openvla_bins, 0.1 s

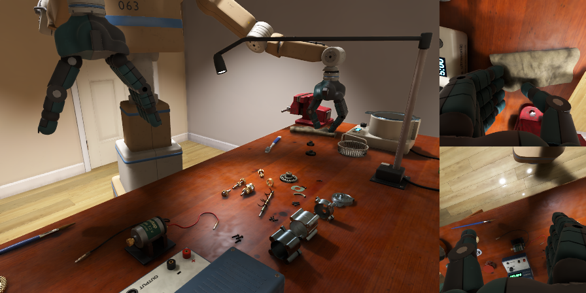R -232 -61 552, 0 94 33, 87 -16 46, 156, tips 0 -96 181, 43 93 184, 14 93 184, -14 93 184, -43 93 184. L 438 -93 1154, 1 95 32, -88 -15 46, 36, tips 0 32 181, 43 -30 184, 14 -30 184, -14 -30 184, -43 -30 184. Camera 1094, 0 -94 -33

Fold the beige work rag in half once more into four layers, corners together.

128 128 128 128 128 128 255 128 128 128 128 128 128 128 128 128 128 128 128 128 128 128 128 128 128 128 128 128 47 128 123 128 128 133 128 128 133 128 128 133 128 128 133 128
